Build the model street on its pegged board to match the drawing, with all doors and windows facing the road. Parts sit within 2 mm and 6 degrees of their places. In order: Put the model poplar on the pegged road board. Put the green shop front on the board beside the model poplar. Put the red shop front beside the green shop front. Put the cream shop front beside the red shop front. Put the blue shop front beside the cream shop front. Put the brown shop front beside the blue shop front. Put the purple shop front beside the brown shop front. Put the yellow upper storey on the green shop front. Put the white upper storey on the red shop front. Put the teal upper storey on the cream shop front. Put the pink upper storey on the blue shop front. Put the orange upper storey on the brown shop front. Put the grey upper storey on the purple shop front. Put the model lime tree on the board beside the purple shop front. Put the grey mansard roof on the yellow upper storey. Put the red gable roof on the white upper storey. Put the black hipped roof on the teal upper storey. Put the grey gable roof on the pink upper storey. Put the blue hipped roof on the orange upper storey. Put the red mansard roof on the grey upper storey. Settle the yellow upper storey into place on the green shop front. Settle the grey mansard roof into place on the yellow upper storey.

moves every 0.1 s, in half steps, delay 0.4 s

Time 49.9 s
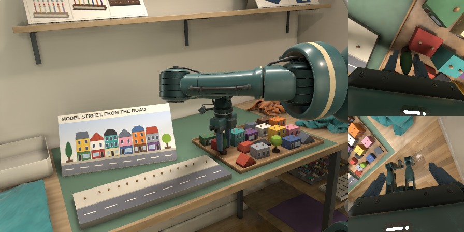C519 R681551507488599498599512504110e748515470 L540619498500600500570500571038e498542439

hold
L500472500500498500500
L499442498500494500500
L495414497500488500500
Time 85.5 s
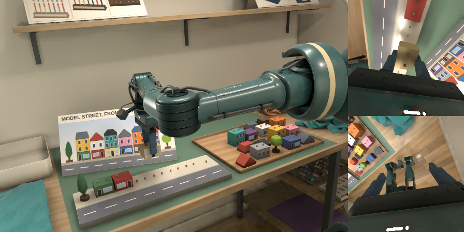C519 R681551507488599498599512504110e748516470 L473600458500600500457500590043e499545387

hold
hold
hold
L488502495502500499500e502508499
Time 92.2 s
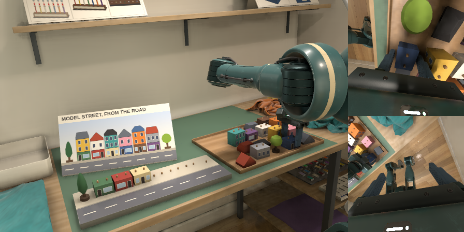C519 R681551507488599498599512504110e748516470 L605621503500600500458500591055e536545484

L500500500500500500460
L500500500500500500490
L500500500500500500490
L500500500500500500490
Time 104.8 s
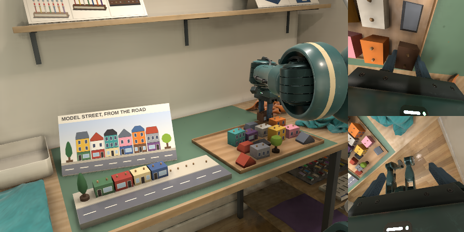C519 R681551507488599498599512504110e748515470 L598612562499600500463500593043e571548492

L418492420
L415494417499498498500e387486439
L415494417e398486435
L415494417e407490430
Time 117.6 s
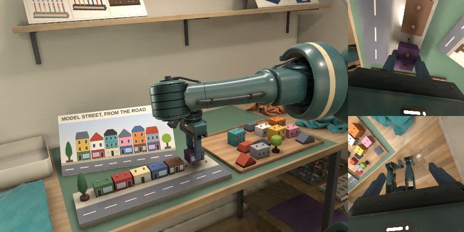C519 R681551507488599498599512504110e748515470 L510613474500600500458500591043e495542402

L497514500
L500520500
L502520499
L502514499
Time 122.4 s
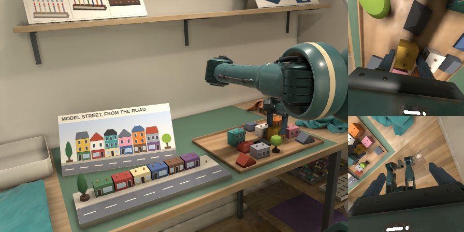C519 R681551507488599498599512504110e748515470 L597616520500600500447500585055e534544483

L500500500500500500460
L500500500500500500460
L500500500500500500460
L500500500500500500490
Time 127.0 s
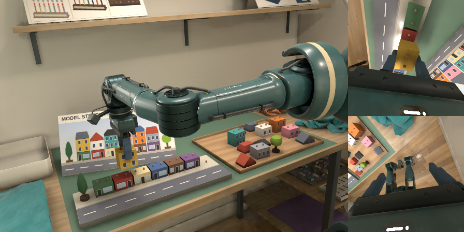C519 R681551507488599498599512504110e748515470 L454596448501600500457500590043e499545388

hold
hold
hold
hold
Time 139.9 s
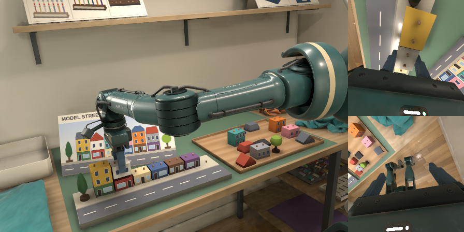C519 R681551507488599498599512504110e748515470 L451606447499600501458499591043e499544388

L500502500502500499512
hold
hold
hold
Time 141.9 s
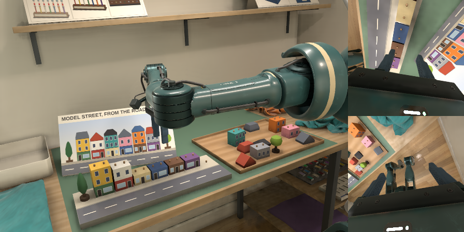C519 R681551507488599498599512504110e748515470 L485593471499600501453499589055e496542396

L597498567500496500500
L594496566502496499500
L597500567499496498500
L596498568500496500500
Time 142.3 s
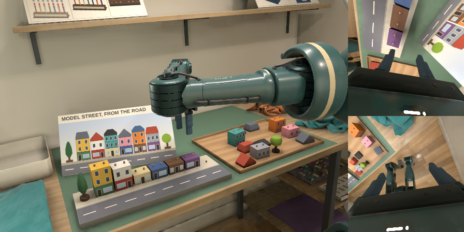C519 R681551507488599498599512504110e748515470 L505593484499600500450499587055e494540410

L594498566502496499500
L596504568502496499500
L592516563e543490595
L581540557500498500500e544496584
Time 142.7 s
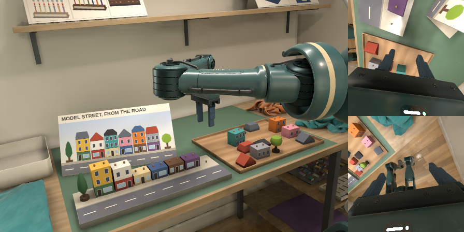C519 R681551507488599498599512504110e748515470 L526592498500600500448500585055e495536429

L566560546e539510567
L540564528500498500500e527522543
L522554516
L508530506
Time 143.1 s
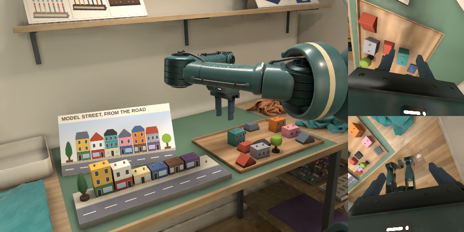C519 R681551507488599498599512504110e748515470 L545593512500600500446500584055e503533450

L501512502
L500500500502500499500
hold
L500502500
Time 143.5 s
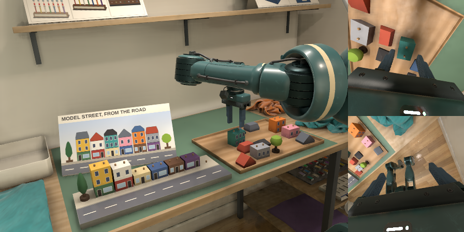C519 R681551508488599498599512504110e748516470 L556605519499600499445500583055e510536461

L502512499
L502526499
L502536499
L500540500
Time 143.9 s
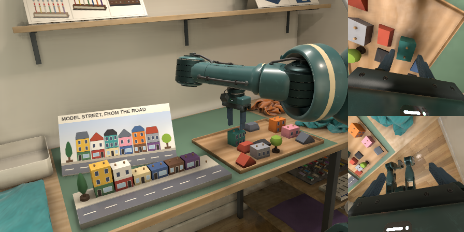C519 R681551507488599498599512504110e748516470 L556607519500600500445500583055e510537461

L500534500
L500526500
L500514500
hold
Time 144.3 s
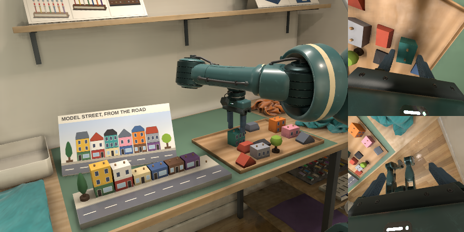C519 R681551507488599498599512504110e748516470 L556611519500600500445500583055e510539462

hold
L500500500500500500460
L500500500500500500460
L500500500500500500460
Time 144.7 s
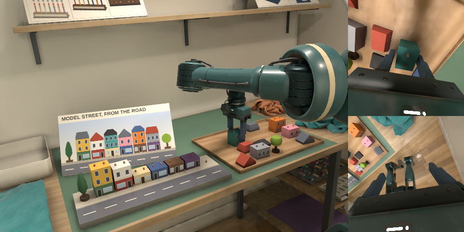C519 R681551507488599498599512504110e748516470 L556617519500600500445500583055e510542462

L500500500500500500460
L500500500500500500490
L500500500500500500490
L500500500500500500490
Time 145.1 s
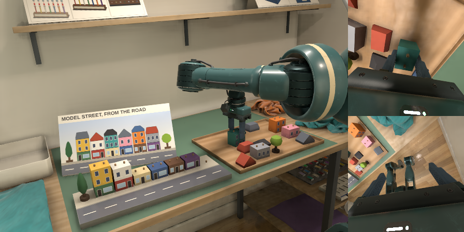C519 R681551507488599498599512504110e748516470 L556617519500600500445500583044e510542462

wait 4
L500474500
L500446500
L496416498500502500500
L488406492500504500500e486456478
L465414475
L441434456500504500500
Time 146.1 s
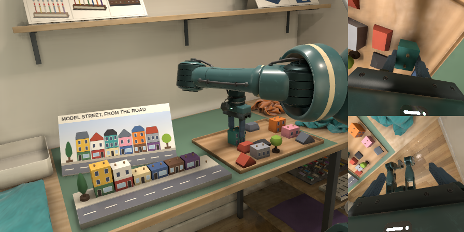C519 R681551508488599498599512504110e748516470 L556615519500600500445500583043e510541462

L422464441
L414486434500504500500
L409498431498504501500
L409500431498506501500
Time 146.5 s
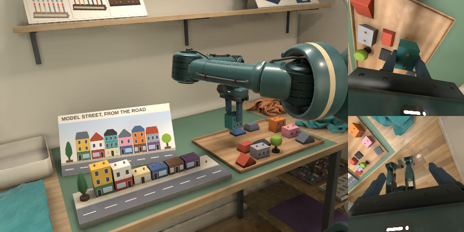C519 R681551507488599498599512504110e748515470 L551596515500600500446500584043e507534457

L410500433
L410500433500504500500
L410500433499504498500
L411502431497506500500
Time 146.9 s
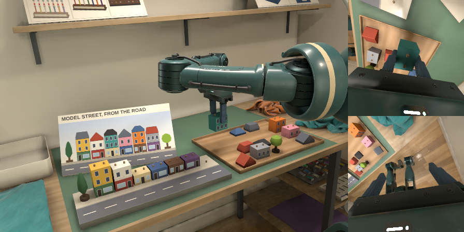C519 R681551507488599498599512504110e748515470 L533593502500600501449499586043e498535438

L410502433
L411500434500504503500
L410500433498504501500
L409500431500504500500
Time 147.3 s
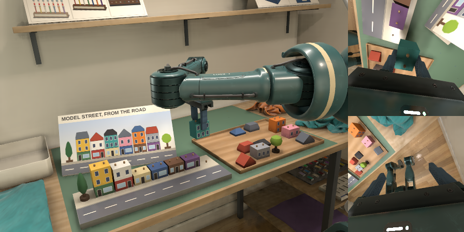C519 R681551507488599498599512504110e748515470 L514593488501600500452500588043e494539417

L410500433500504500500e517518440
L410502433498504501500e517522446
L414510437
L422520443498502501500
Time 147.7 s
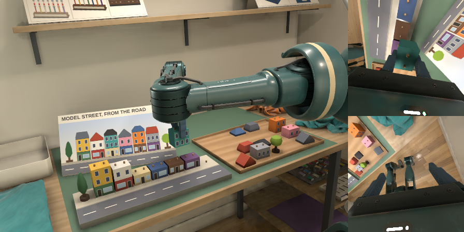C519 R681551507488599498599512504110e748515470 L498593476500600500455500589043e495542400

L438528459
L455528475501502502500
L477518488
L492506497
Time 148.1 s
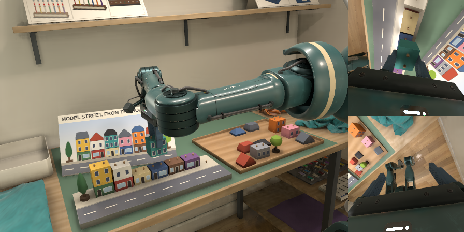C519 R681551507488599498599512504110e748515470 L479594462500600500457500590043e498545389

hold
hold
hold
hold
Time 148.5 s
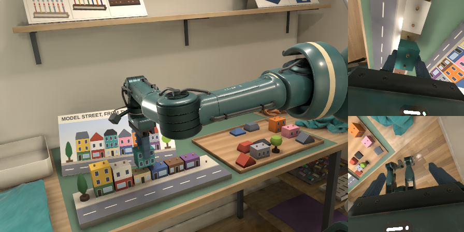C519 R681551507488599498599512504110e748515470 L469599456500600500458500591043e499545386

hold
L501500502
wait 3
L489500491
L478502484499500498500
L476504484
L484504490
L492508497
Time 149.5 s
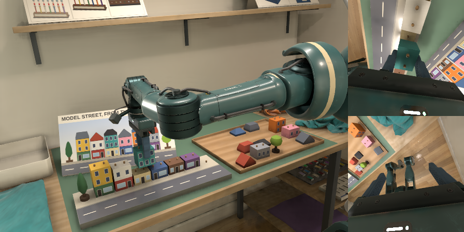C519 R681551507488599498599512504110e748515470 L470599456500600500458500591043e499545387

R500500500 L497514497
L500520500
L500522500
L501514502
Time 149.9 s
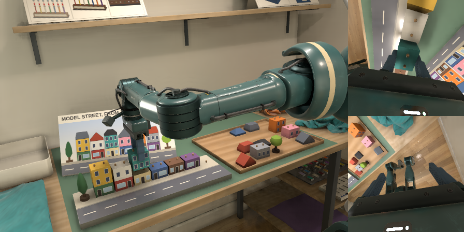C519 R681551507488599498599512504110e748515470 L466600453501600500458500591043e499545386

hold
hold
hold
L500502500500500500512
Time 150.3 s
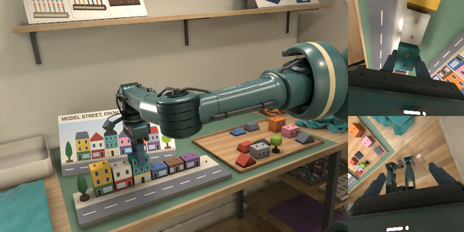C519 R681551507488599498599512504110e748515470 L465604453500600500458500591043e499545386

hold
hold
hold
L500484500
L500458500
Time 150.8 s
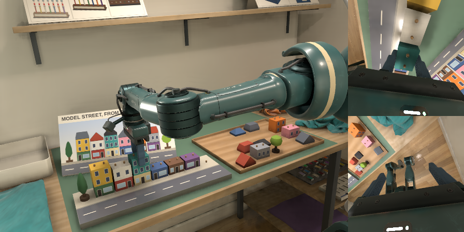C519 R681551507488599498599512504110e748515470 L465604453500600500458500591048e499545386

L515440508
L542438524e498508507
L571456539
L592480548
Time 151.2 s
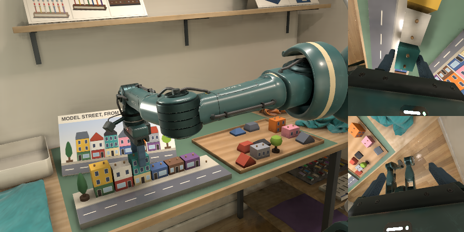C519 R681551507488599498599512504110e748515470 L465603453500600500458500591055e499545386

L601500550
L604508553
L605510554
L605510554500502497500
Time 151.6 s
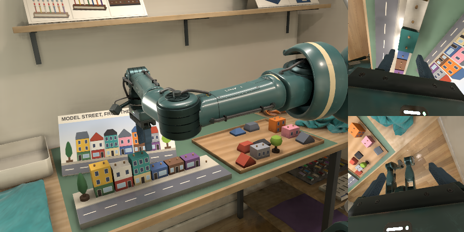C519 R681551507488599498599512504110e748515470 L473592458500600500458499591055e499546387

L607508553
L607508553
L604508553
L604508553500502500500
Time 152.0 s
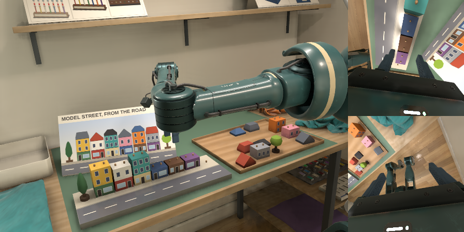C519 R681551507488599498599512504110e748515470 L494593468499600500458500591055e497543393

L605508554
L605508554e507478603
L604508553502500499500e512478603
L602508554e525480611
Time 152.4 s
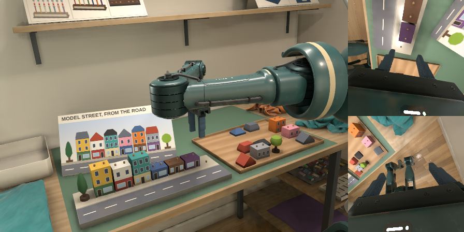C519 R681551507488599498599512504110e748515470 L516594479500600500459500591055e494540407

L604510553502502499500e533486612
L605510554e542488612
L604508553e550494607
L604508553e561494604
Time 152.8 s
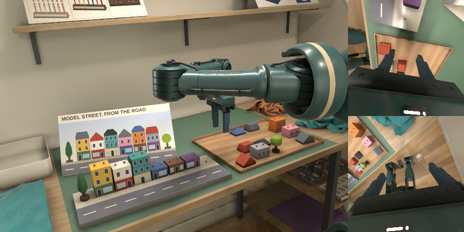C519 R681551507488599498599512504110e748515470 L538596490499600500459500591055e495536429

L605508554e571494600
L602506554
L604506553502502499500
L607508553
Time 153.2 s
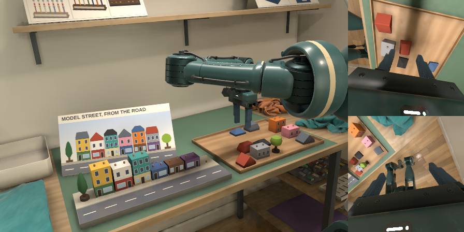C519 R681551507488599498599512504110e748515470 L560598501500600500460500592055e504534452

L605510554
L604512553e596504562
L600520551
L593530549501502502500
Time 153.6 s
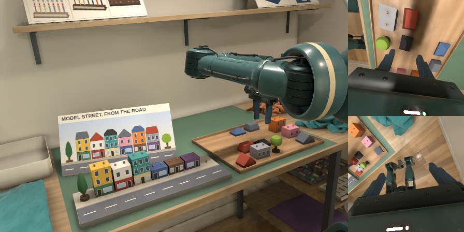C519 R681551507488599498599512504110e748515470 L582599512500600500461500592055e519533472

L575540541
L549544526
L525536513
L508520506
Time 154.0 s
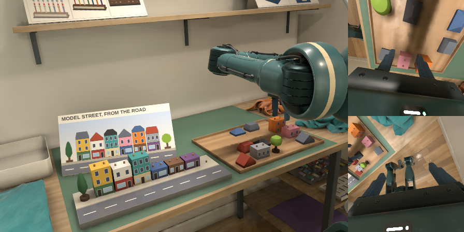C519 R681551507488599498599512504110e748515470 L604602523500600499461501592055e539535485

L500506503502500499500
hold
hold
hold
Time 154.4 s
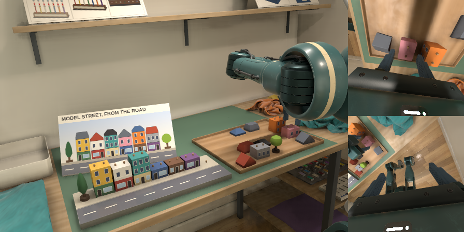C519 R681551507488599498599512504110e748515470 L616610528499600499461500592055e553541490

hold
hold
L499500498
hold
hold
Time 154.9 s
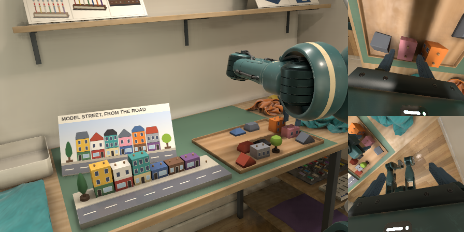C519 R681551507488599498599512504110e748515470 L616611529500600500461500592055e553542490

hold
L497510500
L496524501500498500500
L496534501
L498536501500498500500
L500532500
